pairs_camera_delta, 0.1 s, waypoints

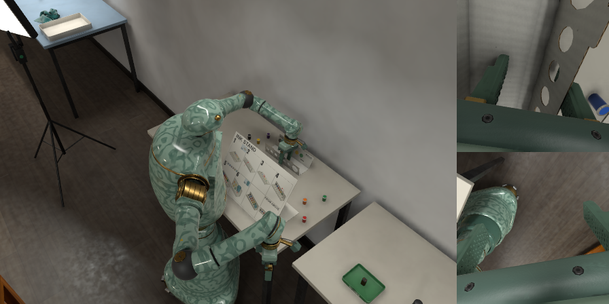R 138 377 1357, 3 72 70, -10 69 -71, 110. L 303 43 2127, -14 81 57, -76 29 -59, 55. Base. Camera 1541, -3 -72 -70

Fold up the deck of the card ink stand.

R: position x=+2 y=+0 z=+0 rotation rx=+0.0 ry=+0.0 rz=+0.0 | L: position x=+1 y=+8 z=+10 rotation rx=+5.8 ry=+5.0 rz=-4.9 grip=-7 | base forward=+0 left=+0 turn_left=+0.0
